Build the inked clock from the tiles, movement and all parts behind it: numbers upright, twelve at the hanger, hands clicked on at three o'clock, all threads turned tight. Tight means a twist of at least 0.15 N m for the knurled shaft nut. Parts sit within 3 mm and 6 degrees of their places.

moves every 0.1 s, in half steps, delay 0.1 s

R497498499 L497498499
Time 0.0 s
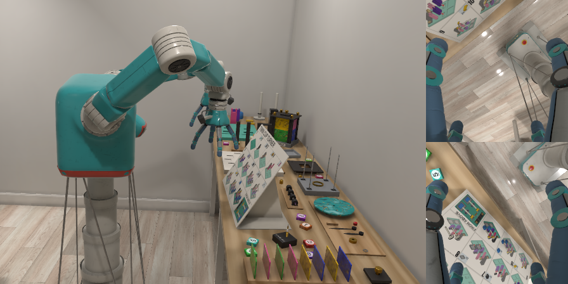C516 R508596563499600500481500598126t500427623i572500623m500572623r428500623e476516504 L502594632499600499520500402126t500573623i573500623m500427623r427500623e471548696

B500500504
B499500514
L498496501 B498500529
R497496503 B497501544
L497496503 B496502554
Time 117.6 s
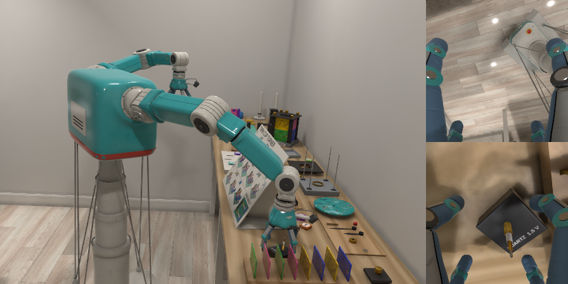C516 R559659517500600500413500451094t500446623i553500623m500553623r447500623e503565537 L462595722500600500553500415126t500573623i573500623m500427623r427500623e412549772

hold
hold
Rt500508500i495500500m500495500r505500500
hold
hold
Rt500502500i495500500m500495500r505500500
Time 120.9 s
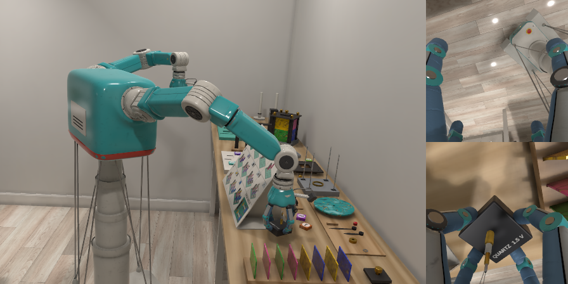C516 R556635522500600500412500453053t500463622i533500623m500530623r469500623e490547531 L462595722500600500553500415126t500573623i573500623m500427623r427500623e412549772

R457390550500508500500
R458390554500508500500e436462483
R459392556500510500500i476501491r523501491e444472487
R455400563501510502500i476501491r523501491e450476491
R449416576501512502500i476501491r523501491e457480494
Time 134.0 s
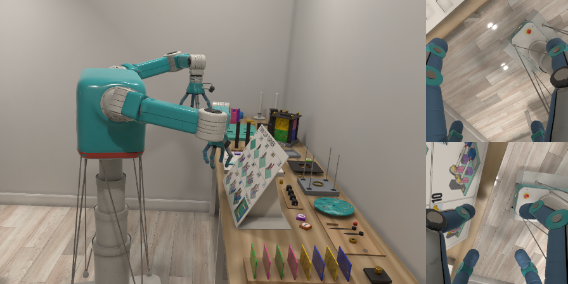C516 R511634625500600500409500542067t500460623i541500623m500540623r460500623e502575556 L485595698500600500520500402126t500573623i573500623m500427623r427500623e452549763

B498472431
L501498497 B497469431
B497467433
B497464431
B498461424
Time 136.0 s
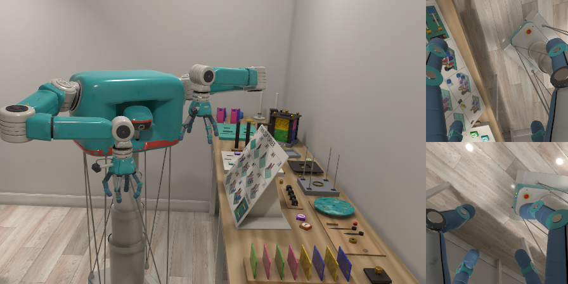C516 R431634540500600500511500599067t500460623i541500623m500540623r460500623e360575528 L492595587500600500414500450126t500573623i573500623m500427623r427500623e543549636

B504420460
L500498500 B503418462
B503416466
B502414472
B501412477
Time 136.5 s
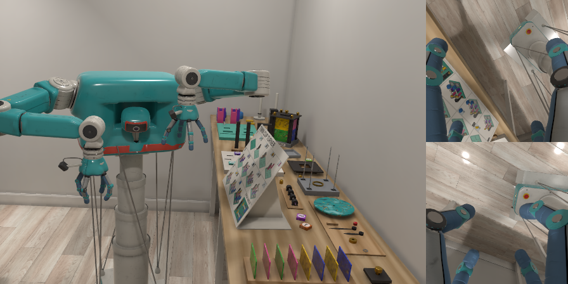C516 R411634536500600500531500595067t500460623i541500623m500540623r460500623e340575539 L481595569500600500405500469126t500573623i573500623m500427623r427500623e542549606

R500498500 B501410481
B501408486
B499407491
B499406496
B498405501
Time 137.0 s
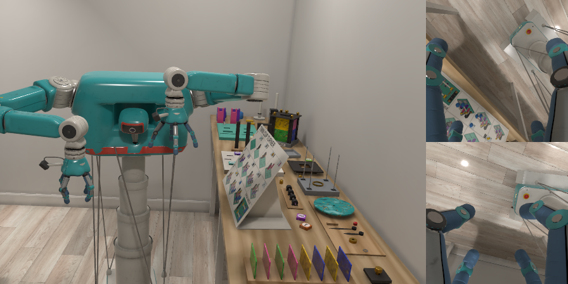C516 R401634534500600500542500591067t500460623i541500623m500540623r460500623e330575546 L474595560500600500402500481126t500573623i573500623m500427623r427500623e539549591

L500496504 B498403506
B496403505
hold
hold
hold
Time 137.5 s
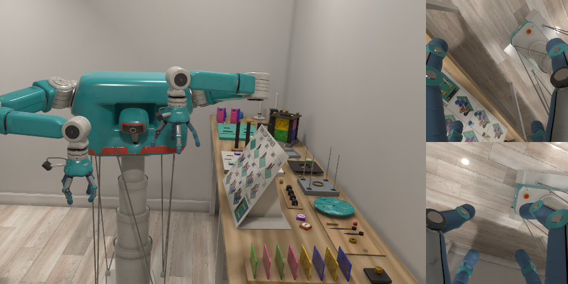C516 R404634534500600500539500592067t500460623i541500623m500540623r460500623e333575543 L477595562500600500403500477126t500573623i573500623m500427623r427500623e540549593

L496498501
hold
hold
hold
R502494506
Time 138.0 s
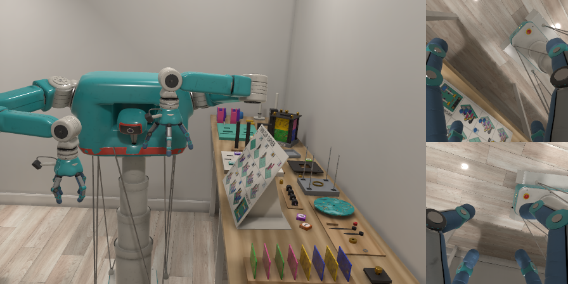C516 R398634533500600500545500589067t500460623i541500623m500540623r460500623e326575549 L472595556500600500401500484126t500573623i573500623m500427623r427500623e536549584

hold
hold
B501500499
R500498500 B506499502
B514499485
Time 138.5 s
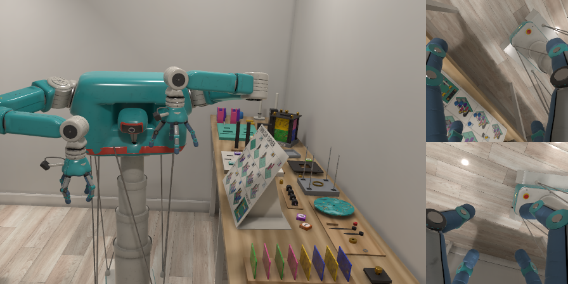C516 R405634533500600500537500593067t500460623i541500623m500540623r460500623e332575544 L476594562500600500403500475126t500573623i573500623m500427623r427500623e539549593

R501500497 B520498449
B529496460
B535494461
B539493454
L497498497 B539492454
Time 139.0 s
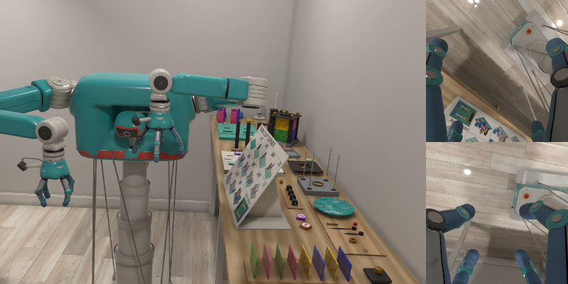C516 R385633523500600500559500581067t500460623i541500623m500540623r460500623e317575548 L462595534500600500400500500126t500573623i573500623m500427623r427500623e530549550

B535491462
B528489476
B519487492
R501496504 L502496506 B509486509
hold
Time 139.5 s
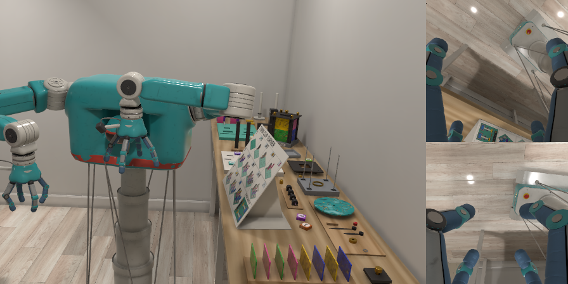C516 R372634515500600500569500572067t500460623i541500623m500540623r460500623e309575549 L450595516500600500401500513126t500573623i573500623m500427623r427500623e521549524

hold
hold
hold
hold
hold
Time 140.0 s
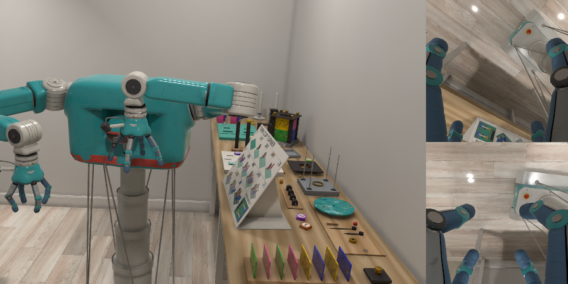C516 R374634515500600500568500574067t500460623i541500623m500540623r460500623e310575548 L452595517500600500401500511126t500573623i573500623m500427623r427500623e522549526

hold
hold
hold
L529494498500496500500t500497500i496500500m500503500r504500500 B500500500
L560490495500490500500t500488500i488500500m500512500r512500500
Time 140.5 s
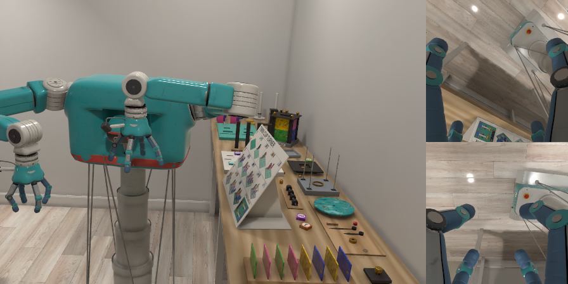C516 R374634515500600500568500574067t500460623i541500623m500540623r460500623e310575548 L452595517500600500401500511126t500573623i573500623m500427623r427500623e522549526

L595488493500484500500t500488500i488500500m500512500r512500500
L618486491500480500500t500490500i489500500m500511500r511500500
L629484493500480500500t500493500i489500500m500511500r511500500
L630482501500480500500t500494500i489500500m500511500r511500500
L631482507500478500500t500495500i489500500m500511500r511500500
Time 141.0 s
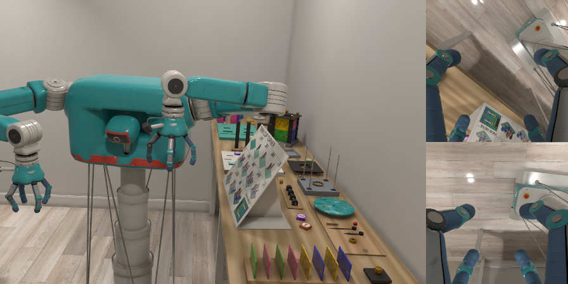C516 R374634515500600500568500574067t500460623i541500623m500540623r460500623e310575548 L481592515499600500400499494101t500558624i556500624m500444624r444500624e545549538

L630484512500478500500t500495500i489500500m500511500r511500500e581486598
L630484516499478498500t500493500i489500500m500511500r511500500
L630482523499476498500t500492500i489500500m500511500r511500500
L627482528502476499500t500491500i488500500m500512500r512500500
L625484533502478499500t500491500i495500500m500505500r505500500
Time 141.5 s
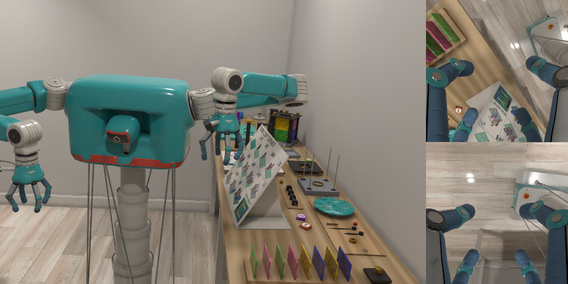C516 R374634515500600500568500574067t500460623i541500623m500540623r460500623e310575548 L516588520500600499404500473075t500548624i540500624m500459624r460500624e566546566

L625484539500478500500t500491500i494500500m500506500r506500500
L623482544500478500500t500489500
L621482551500476500500t500489498i481500495m500519495r519500495
L617484557499476498500t500497500i498500500m500502500r502500500
L615484562501478497500t500498500i501500500m500499500r499500500e491490593
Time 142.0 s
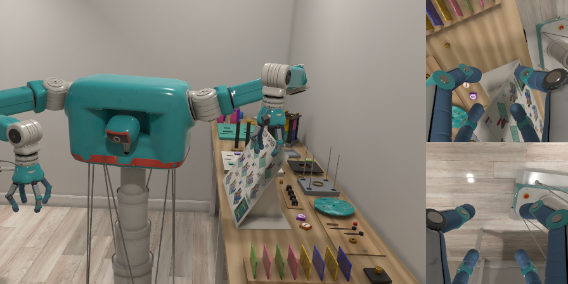C516 R374634515500600500568500574067t500460623i541500623m500540623r460500623e310575548 L552583533499600499413499451045t500533623i526500622m500474622r474500622e572540602

L614486567502478499500e488494583
L611492570500478500500e484494578
L603502573500478500500e481492571
L580538562499484498500e482496556
L558580547501488497500e487500539
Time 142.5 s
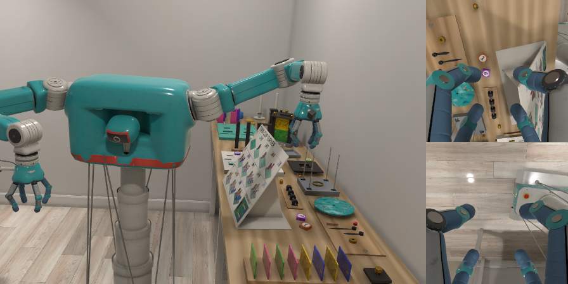C516 R374634515500600500568500574067t500460623i541500623m500540623r460500623e310575548 L578583550499600499423499436052t500533623i532500623m500468623r468500623e569539619

L536610529502492499500e494504519
L522622520500496500500e501504502
L516628515500498500500e505504492
L514626516500498500500e511508479
L514626516500496500500e514510469
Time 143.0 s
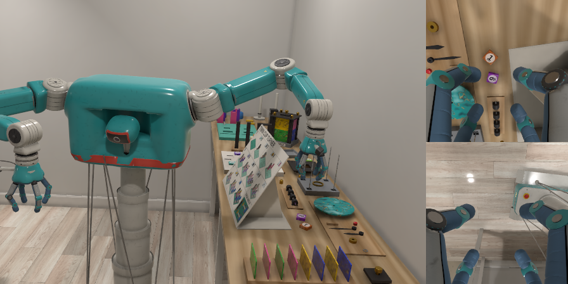C516 R374634515500600500568500574067t500460623i541500623m500540623r460500623e310575548 L587618557500600500427500432052t500533623i532500623m500468623r468500623e568540622

L514622514e517512460
L513598512
L510570509497498499500
L504536505
hold
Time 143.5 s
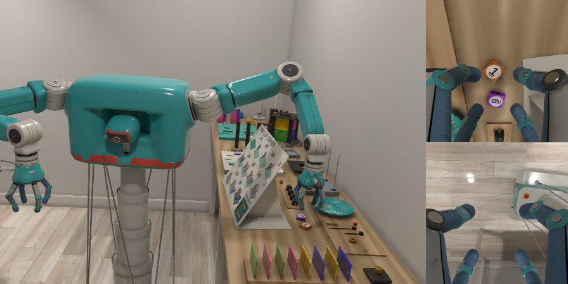C516 R374634515500600500568500574067t500460623i541500623m500540623r460500623e310575548 L590642560500600500428500430052t500533623i532500623m500468623r468500623e572543613

L501498502
hold
L501500502
L499516503500498500500
L500538506
L503562508502496499500
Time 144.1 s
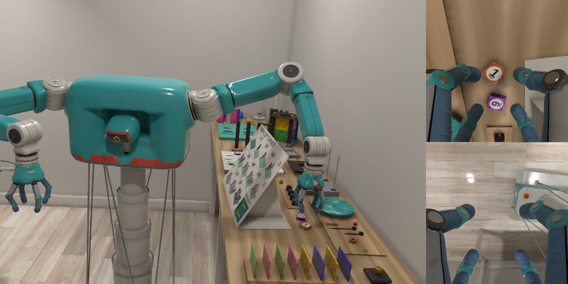C516 R374634515500600500568500574067t500460623i541500623m500540623r460500623e310575548 L590643560500600500429500430052t500533623i532500623m500468623r468500623e572543612

L502574510503496501500
L500564506
L500546504
L500530504
L501520502
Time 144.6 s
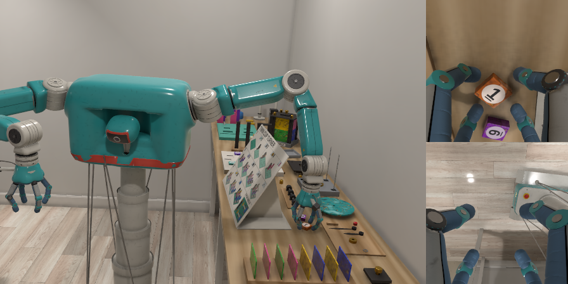C516 R374634515500600500568500574067t500460623i541500623m500540623r460500623e310575548 L590661562500600501430500428052t500533623i532500623m500468623r468500623e575548599

L501516502
L501516502i501500501
hold
Li502500501r499500501
hold
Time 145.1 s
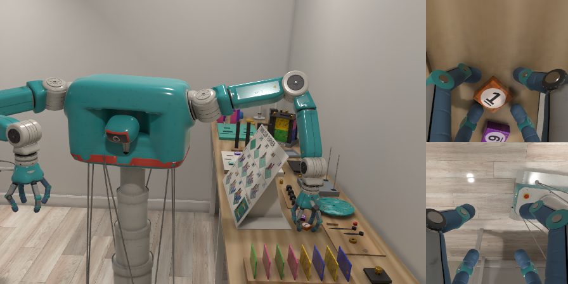C516 R374634515500600500568500574067t500460623i541500623m500540623r460500623e310575548 L590661562500600500430500428052t500533623i532500622m500468622r468500623e575548599

L501510502m500499501
L501504502
L501498502
L501494502500500500500i503500502
L501494502m500499501
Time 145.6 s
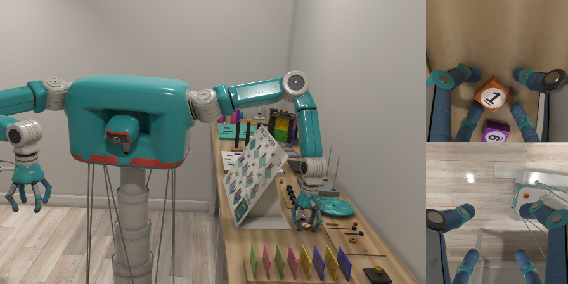C516 R374634515500600500568500574067t500460623i541500623m500540623r460500623e310575548 L591661562500600500430500428052t500533623i532500623m500467623r467500623e575548599

hold
Li499500500
Li499500499m500501500
Lt500495500i493500499m500506500r505500500
Li493500499r506500500
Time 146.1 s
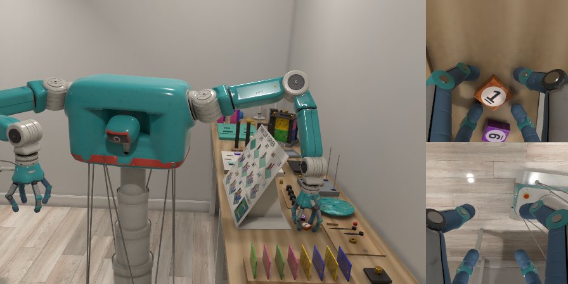C516 R374634515500600500568500574067t500460623i541500623m500540623r460500623e310575548 L591660562500600500430500428052t500533623i533500624m500467624r467500624e575548600

Lt500495500m500506500
Lt500495500i494500500m500507500r506500500
Lt500495500i495500500m500507500r506500500
Lt500495500i495500500m500507500r506500500
Lt500495500i494500500m500507500r506500500
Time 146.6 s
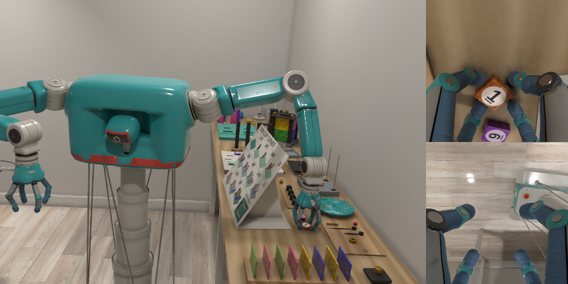C516 R374634515500600500568500574067t500460623i541500623m500540623r460500623e310575548 L591660562500600500430500428035t500524623i525500623m500476624r475500624e575548600

Lt500495500i495500500m500507499r506500500
Li494500500m500502499r506500500
Lt500498499i498500499m500504498r502500499
Lt500495497i492500496m500509496r507500496
Lt500491496i487500494m500515494r512500494
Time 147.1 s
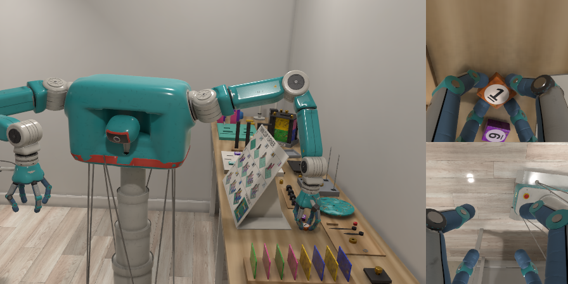C516 R374634515500600500568500574067t500460623i541500623m500540623r460500623e310575548 L591660562500600500430500428029t500521624i522500624m500479624r480500624e575548600

L500494500t500489495i485500493m500517492r515500493
L500468500500498500500m500516493r514500494
L499438498500496500500
L502404493500484500500
L505380483500470500500
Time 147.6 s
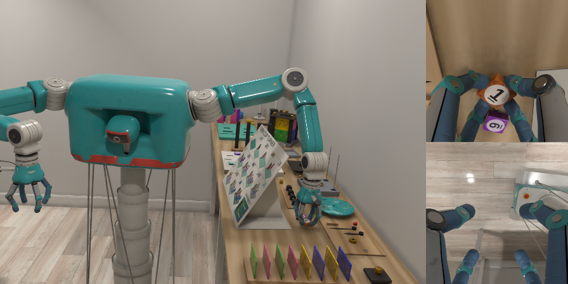C516 R374634515500600500568500574067t500460623i541500623m500540623r460500623e310575548 L591654561500600500431500427027t500521623i521500623m500480623r480500623e574545604

L508372469500450500500e484482550
L508372457500432500500e490492531
L508376452500422500500
L509380454500424500500
L508402463500436500500
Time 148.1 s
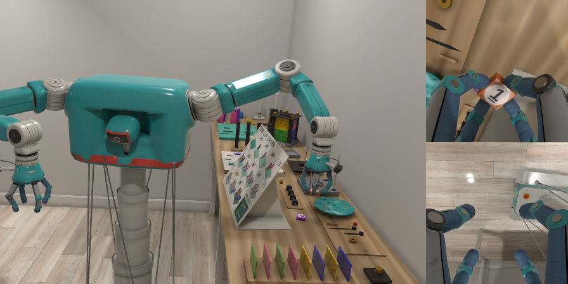C516 R374634515500600500568500574067t500460623i541500623m500540623r460500623e310575548 L592618551500600500482500402027t500521623i521500623m500480623r480500623e570540615

L505428473500454500500
L503462486500474500500
hold
L501498502
L501498502
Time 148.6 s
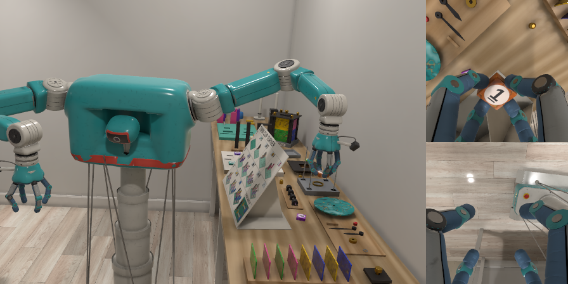C516 R374634515500600500568500574067t500460623i541500623m500540623r460500623e310575548 L593605546500600499511499401027t500521623i521500623m500480623r480500623e570539613

hold
B496500500
B490500501
B483500502
L500496506500500500500 B476500502
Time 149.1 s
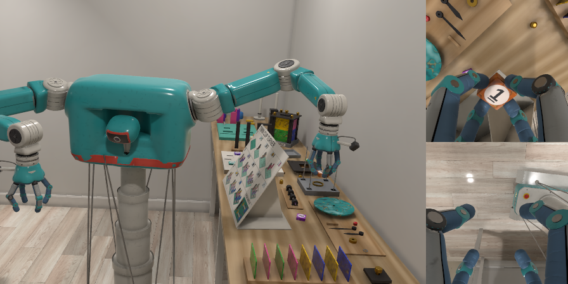C516 R375634517500600500567500574067t500460623i541500623m500540623r460500623e311575551 L594605549500600500511500401027t500521623i521500623m500480623r480500623e570539618

B469500503
B463500503
B457500504
B451500505
B445500506
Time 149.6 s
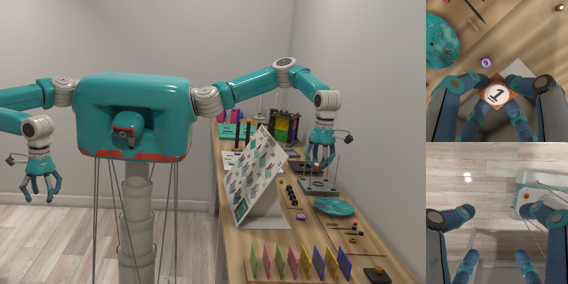C516 R377634536500600500567500575067t500460623i541500623m500540623r460500623e312575571 L595605571500600500512500401027t500521623i521500623m500480623r480500623e571539641

B441500506
B437501507
B433501508
B430500510
B429500510
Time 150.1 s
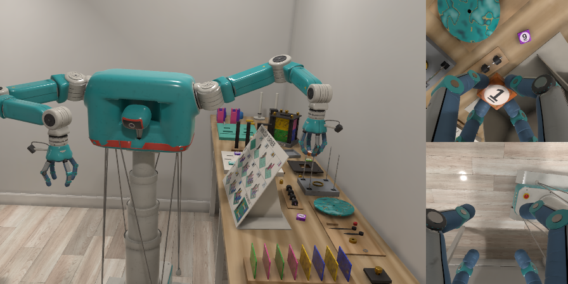C516 R379634569500600500565500576067t500460623i541500623m500540623r460500623e315575604 L597605607500600500513500401027t500521623i521500623m500480623r480500623e572539678

B428500510
B428500510
B427500511
B429500511
B431500512
